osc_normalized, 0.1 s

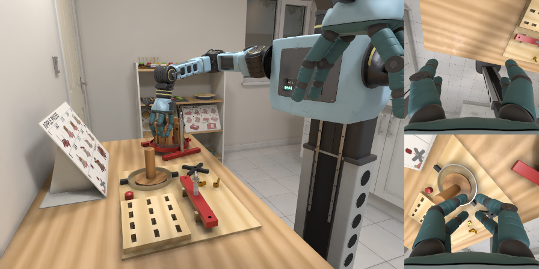R 409 -396 947, 17 9 -98, -83 -53 -19, 13, tips 19 -14 131, 19 14 131, -19 14 131, -19 -14 131. L 410 291 1167, 0 0 -100, 0 -100 0, 112, tips 19 66 131, 19 -66 131, -19 -66 131, -19 66 131. Base. Camera 744 470 1212, -49 -82 -28, -86 51 0

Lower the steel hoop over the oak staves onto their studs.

[0.000, 0.000, 0.000, 0.000, 0.000, 0.000, 0.77, 0.000, 0.000, 0.000, 0.000, 0.000, 0.000, 0.000, 0.000, 0.000, 0.000, 0.000, 0.000, 0.000, 0.000, 0.000, 0.000, 0.000, 0.000, -1.00, 0.000, 0.000, 0.000, 0.000, 0.000, 0.000, 0.000, 0.000, 0.000, 0.000, 0.000, 0.000, 0.000, 0.000, 0.000]
